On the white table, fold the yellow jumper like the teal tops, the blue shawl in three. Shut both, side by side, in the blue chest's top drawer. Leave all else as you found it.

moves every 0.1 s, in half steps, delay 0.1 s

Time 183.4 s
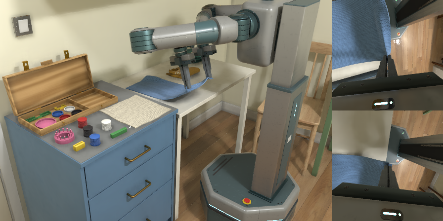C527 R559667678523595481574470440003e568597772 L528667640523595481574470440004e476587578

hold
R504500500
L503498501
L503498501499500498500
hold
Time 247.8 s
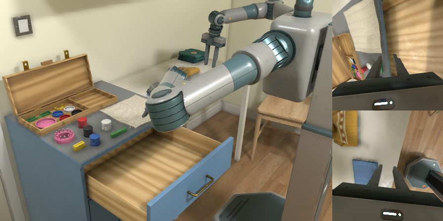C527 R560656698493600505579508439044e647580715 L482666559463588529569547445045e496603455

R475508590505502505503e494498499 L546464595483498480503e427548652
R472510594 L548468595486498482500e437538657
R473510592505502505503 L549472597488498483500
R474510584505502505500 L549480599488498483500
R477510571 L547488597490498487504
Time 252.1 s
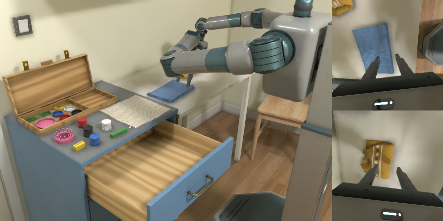C527 R540675751484598513575521438068e630591712 L522675674486598511580518442058e508614585

R494530503
R494530503
R496528501
R498516500
hold
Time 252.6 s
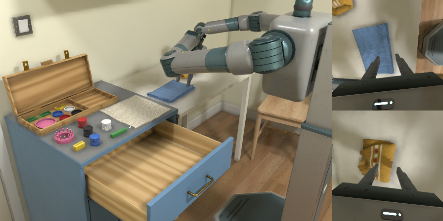C527 R539682752484598513575520437068e626596710 L522675674486598511580517442058e508614585

hold
hold
R501500496
R502504498502498500500
R502508498
R500508498
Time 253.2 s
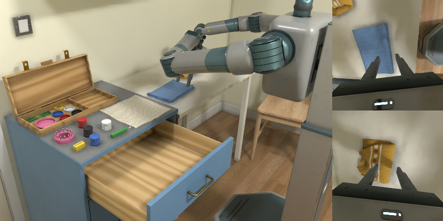C527 R539683752484598513576521438068e626596710 L522675674486598511580517442058e508614585

R499510496
R499510496
R501510496
R502510498
R502510498
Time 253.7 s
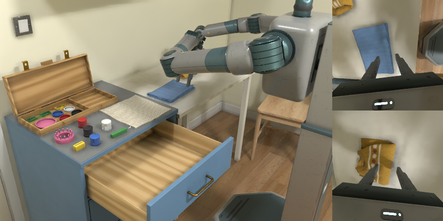C527 R539686752484598513576521438068e626598710 L522675674486598511580517442058e508614585

R499510496
R499510496
R499512496
R502512498
R502512498
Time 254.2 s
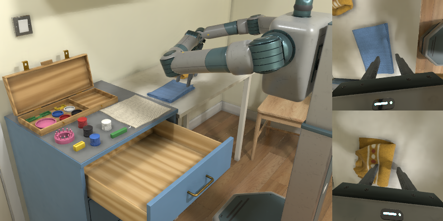C527 R539690752484598513576521438069e625600709 L522675674486598511580517442058e508614585

R502510498
R502510498
R502510498
R501510496
R502498498
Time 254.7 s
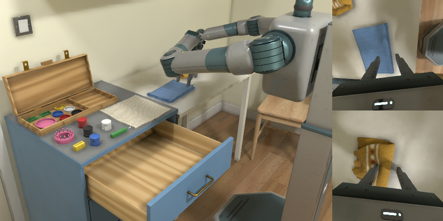C527 R539691752484598513576521438068e625601709 L522675674486598511580518442058e508614585

hold
hold
hold
hold
hold
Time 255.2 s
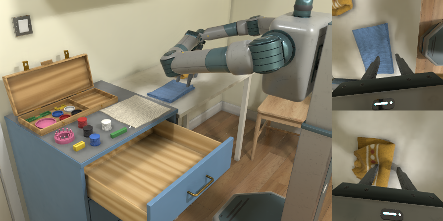C527 R539691752484598513576521438069e625601709 L522675674486598511580517442058e508614585

R500498498500500500496
R498500500500500500488
R496500502
R496502502500500498493
R494502503
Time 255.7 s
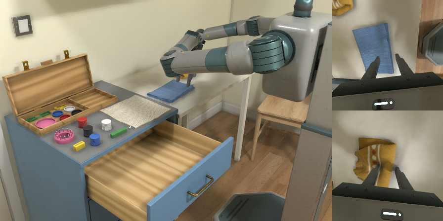C527 R538691753483598513576522438050e624601709 L522675674486598511580518442058e508614585

R494504503500500498492
R494502503
R496504501500500500495
R496502501
R496504501500500498495
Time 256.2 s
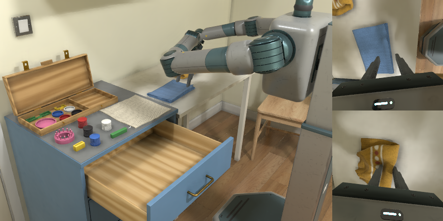C527 R536691754483598514576522438038e621601708 L522675674486598511580518442058e508614585

R496502501
R498504500500500498494
R498504500
R498504498500500500496
R498504498
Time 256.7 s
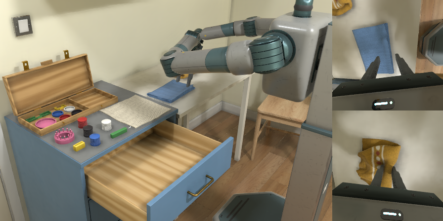C527 R535691755483598513576521438027e619602707 L522675674486598511580518442058e508614585

R498504498500500498494
hold
R500504498500500498495
R500504498
R500506498
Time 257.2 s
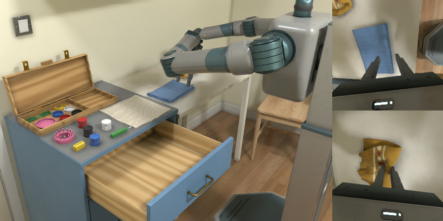C527 R535690756484598514576521438021e618602706 L522675674486598511580518442058e508614585

hold
R500504498500500500496
hold
hold
hold
R501506496498500498490
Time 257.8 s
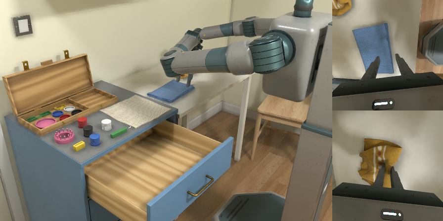C527 R534690756483598514576521438019e618602706 L522675674486598511580518442058e508614585

R501506496498498498490
R503508496498498498492
R503506496500500500492
R503508496500500500493
R503508496500500498493
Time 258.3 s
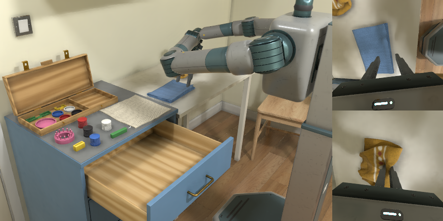C527 R534690756483598513576521438014e618602706 L522675674486598511580518442058e508614585

R503508496500500498493
hold
hold
hold
hold
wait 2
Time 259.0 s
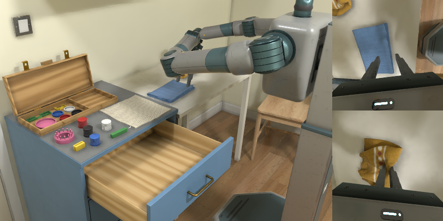C527 R534690756484598513576521438014e617602706 L522675674486598511580518442058e508614585

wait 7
L498506500500500500503
L496514501500500500505
L494524503
L493532505500500498500
L493536505
L493538505498500498500
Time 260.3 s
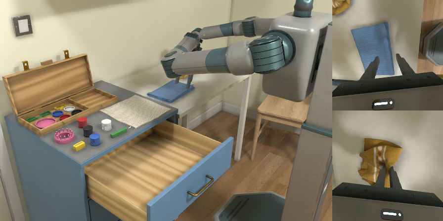C527 R534690756484598513576521438014e617602706 L521679675487599511580517442063e509616585

L493530505
L494522503500500500503
L498512502
hold
L500500498
